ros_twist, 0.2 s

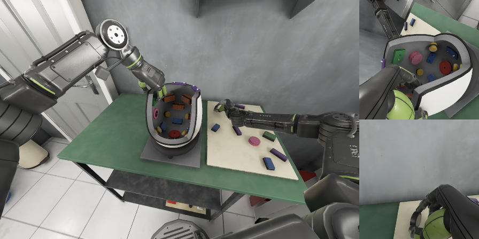R 640 -401 46, 69 27 -67, 61 -72 34, 15, tips 15 26 124, 15 67 125, 6 45 63, -10 43 56, -22 42 51. L 533 -22 248, 42 2 -91, 45 86 22, 26, tips 9 -20 124, 23 -61 125, 6 -61 125, -10 -43 56, -22 -41 51. Base. Camera 104 -21 507, 71 -18 -68, -24 -97 0

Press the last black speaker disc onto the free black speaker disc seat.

right_twist: {linear: {x: 0.000, y: -0.001, z: -0.023}, angular: {x: 0.00, y: 0.00, z: 0.00}}
right_gripper: {position: 0.000}
right_thumb: {thumb_x: 0.001, thumb_y: 0.009, thumb_z: 0.000}
right_index: {index_x: 0.000, index_y: 0.000, index_z: 0.000}
right_middle: {middle_x: 0.000, middle_y: 0.000, middle_z: 0.000}
right_ring: {ring_x: 0.000, ring_y: 0.000, ring_z: 0.000}
right_little: {little_x: 0.000, little_y: 0.000, little_z: 0.000}
left_twist: {linear: {x: 0.000, y: 0.000, z: 0.000}, angular: {x: 0.00, y: 0.00, z: 0.00}}
left_gripper: {position: 0.011}
left_thumb: {thumb_x: 0.000, thumb_y: 0.000, thumb_z: 0.000}
left_index: {index_x: 0.000, index_y: 0.000, index_z: 0.000}
left_middle: {middle_x: 0.000, middle_y: 0.000, middle_z: 0.000}
left_ring: {ring_x: 0.000, ring_y: 0.000, ring_z: 0.000}
left_little: {little_x: 0.000, little_y: 0.000, little_z: 0.000}
cmd_vel: {linear: {x: 0.000, y: 0.000}, angular: {z: 0.00}}
